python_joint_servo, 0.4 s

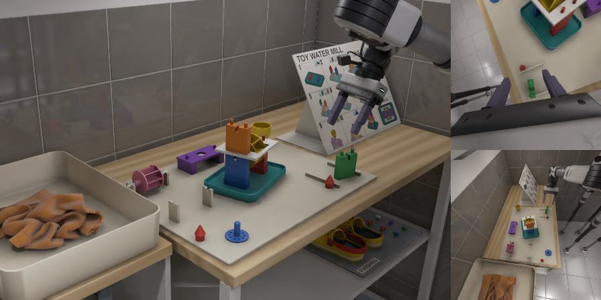R joints -60 114 91 144 89 98 -157, 551 44 157, 14 48 -86, 96 -28 0, 66. Torso joints 639. Base. Camera 28 1183 590, 57 -73 -38, -78 -62 2
arm.servo_j([-1.051, 1.991, 1.590, 2.518, 1.547, 1.706, -2.732])
arm.gripper.move(0.066)
torso.move(0.639)
base.move(0.000, 0.000, 0.000)

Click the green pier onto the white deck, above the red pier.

arm.servo_j([-0.840, 1.943, 1.749, 2.538, 1.635, 1.715, -2.894])
